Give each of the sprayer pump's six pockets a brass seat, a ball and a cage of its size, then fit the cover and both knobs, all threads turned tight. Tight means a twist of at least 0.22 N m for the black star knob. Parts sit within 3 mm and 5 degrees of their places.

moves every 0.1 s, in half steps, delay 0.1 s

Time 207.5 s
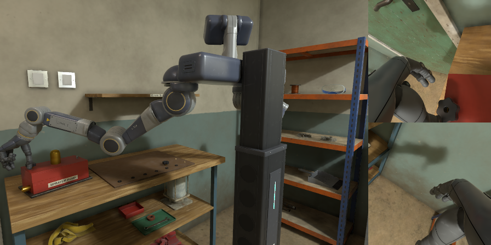C507 R635570611500600500433500574096t515488623i521606624m504606625r487607622l472604602e620557539 L336571456501600500600499498059t511497624i524424626m507423626r490460566l478461559e435543453

L513498547t509485500
L535502537t514492501
L550506521t515503502
L551508492t513514504
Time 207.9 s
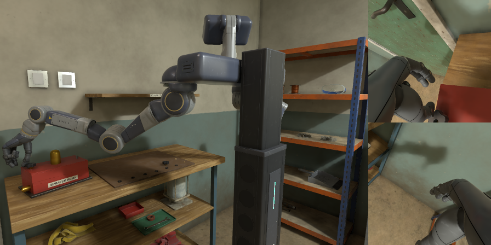C507 R634570611500600500433500574096t515488623i521606624m504606625r487607622l472604602e620556539 L336570463499600500600501498028t508467621i524424626m507423626r490460566l478461559e436543455

L537508463t506519504
L510502450t500517502
L484502450t496513501
L466502464t495507500
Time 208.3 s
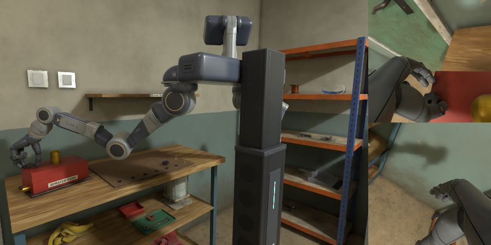C507 R635570611500600500433500574096t515488623i521606624m504606625r487607622l472604602e621557539 L343570460500600500600500498045t526483625i524424626m507423626r490460566l478461559e440549455

L457502485t494499500
L459500511t493491500
L468498533t494484500
L488498544t501481500
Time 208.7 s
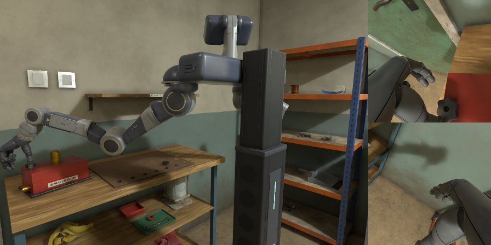C507 R635570611500600500433500574096t515488623i521606624m504606625r487607622l472604602e620557539 L336571456501600499600499498062t513500624i524424626m507423626r490460566l478461559e435543452

L512498549t509482500
L534500540t515489501
L550504522t516500502
L551508492t514512503
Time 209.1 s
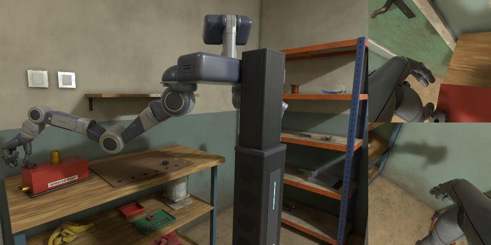C507 R634570611500600500433500574096t515488623i521606624m504606625r487607622l472604602e620556539 L336570463499600500600501498029t507467620i524424626m507423626r490460566l478461559e436543455

L537508465t507519504
L510504450t501518503
L486502450t496515502
L466502464t492509501
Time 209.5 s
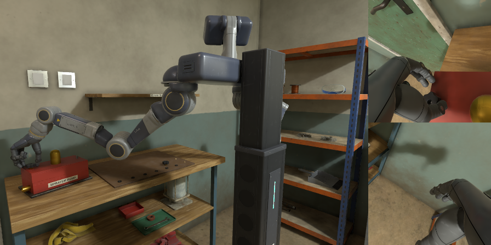C507 R635570611500600500433500574096t515488623i521606624m504606625r487607622l472604602e621557539 L343571460500600500600500498043t527482624i524424626m507423626r490460566l478461559e440549455

L454502484t490500500
L458500509t493491500
L469500530t495484500
L490498543t502481500
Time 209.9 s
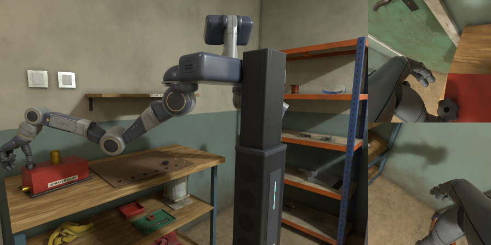C507 R635570611500600500433500574096t515488623i521606624m504606625r487607622l472604602e620557539 L336571456501600499600499498061t512500624i524424626m507423626r490460566l478461559e435543452

L512498549t509482500
L534502540t516488501
L549504523t516499502e533540523
L550508495t515511504
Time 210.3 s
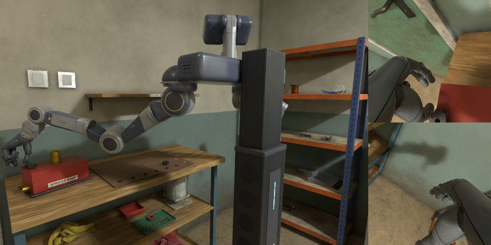C507 R634570611500600500433500574096t515488623i521606624m504606625r487607622l472604602e620556539 L336570462499600500600501498029t506468620i524424626m507423626r490460566l478461559e436543455

L538508467t509519504
L512506450t502520503
L487502449t497516502
L467502462t492510501
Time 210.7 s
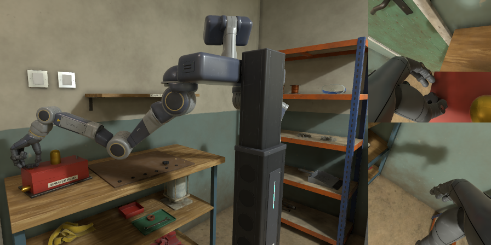C507 R635570611500600500433500574096t515488623i521606624m504606625r487607622l472604602e621557539 L343571461500600500600500498042t529481624i524424626m507423626r490460566l478461559e440549456

L456502482t489501500
L455500506t488492500
L462498522t487481501
L477498533t488473500
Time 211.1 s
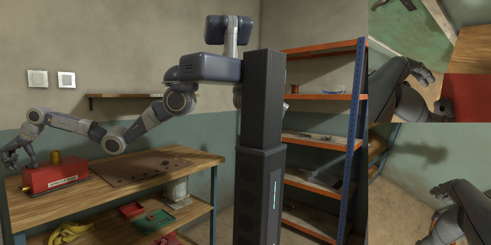C507 R635570611500600500433500574096t515488623i521606624m504606625r487607622l472604602e621557539 L338571458502600500600498498069t525508623i524424626m507423626r490460566l478461559e436543454

L492498538t492466499
L510498528t498462498
L525498513t505461497
L527498493t509462496
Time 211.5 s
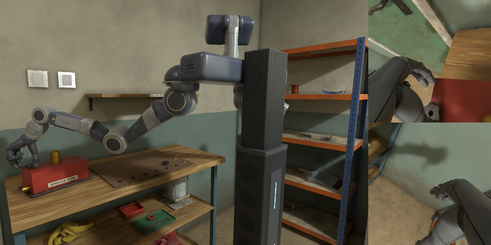C507 R635570611500600500433500574096t515488623i521606624m504606625r487607622l472604602e620557539 L339571463501600499600499499064t505501623i524422626m507423626r490460566l478461559e437544456

L525496477501498502500t511465495i500507499
L517496469501486502500t510469495i500510499
L512494471500472500500t507474495i501511499
L507490491500464500500t504479495i501509499
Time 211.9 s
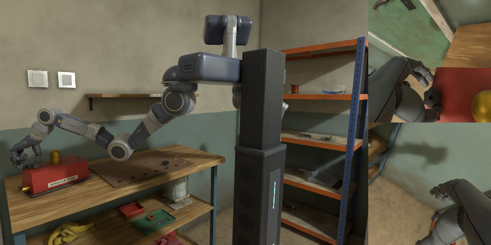C507 R635570611500600500433500574096t515488623i521606624m504606625r487607622l472604602e620557539 L345572459500600500600500503043t515480623i523420626m507423626r490460566l478461559e442551456

L503488512501458502500t501484496
L500488515501440502500t500487497
L498488510501422502500t502490498
L496488506501412502500t505493498
